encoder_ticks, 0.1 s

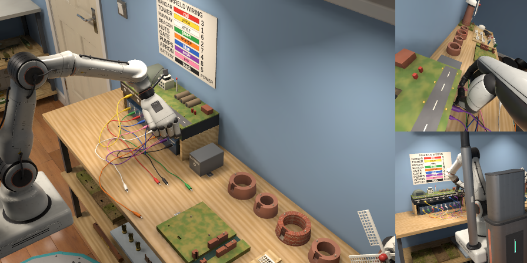R joints -3 14 101 -58 72 102, 650 -51 120, 27 4 -96, -8 -99 -7, 0, tips 22 53 154, 26 77 157, 9 63 90, -15 61 80, -31 59 72. Torso joints 408. Base. Camera -134 -1266 1181, 48 65 -59, 80 -60 0
2009,2209,3201,1385,2871,3207,0,22,53,154,26,77,157,9,63,90,-15,61,80,-31,59,72,408,0,0,2048

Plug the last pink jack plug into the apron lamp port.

2009,2215,3192,1385,2872,3204,0,28,72,144,30,59,146,9,64,89,-15,61,80,-30,59,73,408,0,0,2048
